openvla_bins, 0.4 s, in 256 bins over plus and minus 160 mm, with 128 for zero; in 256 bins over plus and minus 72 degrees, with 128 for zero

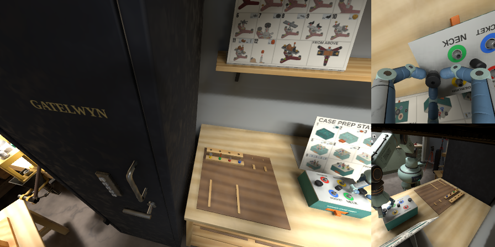R 752 298 599, 0 76 65, -46 -58 67, 30, tips 0 -23 132, 20 11 133, -20 12 133. Base. Camera 1567, 0 -76 -65

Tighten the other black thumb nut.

128 127 129 128 64 73 52 128 128 128 128 128 128 128 128 128 128 128 128
